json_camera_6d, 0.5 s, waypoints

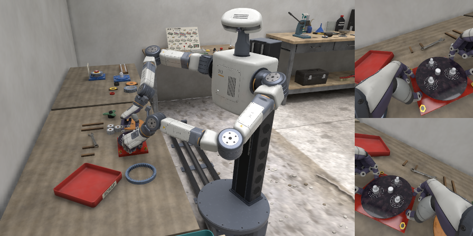R -245 70 1379, 8 98 18, -97 12 -21, 28, tips 15 17 124, 15 76 126, 6 44 74, -10 40 66, -21 39 60. L -209 142 1253, -8 65 76, 97 -12 21, 28, tips 15 -17 125, 15 -76 125, 6 -44 74, -10 -40 66, -21 -39 60. Base. Camera 705, -1 -90 -44
{"right": {"position": [-0.245, 0.070, 1.379], "rotation": [0.224, 0.160, -0.961, -0.971, 0.117, -0.207], "gripper": 0.028, "thumb": [0.015, 0.017, 0.124], "index": [0.015, 0.076, 0.126], "middle": [0.006, 0.044, 0.074], "ring": [-0.010, 0.040, 0.066], "little": [-0.021, 0.039, 0.060]}, "left": {"position": [-0.209, 0.142, 1.253], "rotation": [-0.225, -0.750, 0.621, 0.971, -0.120, 0.207], "gripper": 0.028, "thumb": [0.015, -0.017, 0.125], "index": [0.015, -0.076, 0.125], "middle": [0.006, -0.044, 0.074], "ring": [-0.010, -0.040, 0.066], "little": [-0.021, -0.039, 0.060]}, "base": [0.000, 0.000, 0.000]}

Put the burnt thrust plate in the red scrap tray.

{"right": {"position": [-0.244, 0.071, 1.375], "rotation": [0.224, 0.161, -0.961, -0.971, 0.117, -0.207], "gripper": 0.028, "thumb": [0.015, 0.017, 0.124], "index": [0.015, 0.076, 0.126], "middle": [0.006, 0.044, 0.073], "ring": [-0.010, 0.040, 0.066], "little": [-0.021, 0.039, 0.060]}, "left": {"position": [-0.210, 0.140, 1.256], "rotation": [-0.226, -0.750, 0.621, 0.971, -0.120, 0.207], "gripper": 0.028, "thumb": [0.015, -0.017, 0.125], "index": [0.015, -0.076, 0.125], "middle": [0.006, -0.044, 0.074], "ring": [-0.010, -0.041, 0.066], "little": [-0.021, -0.039, 0.060]}, "base": [0.000, 0.000, 0.000]}
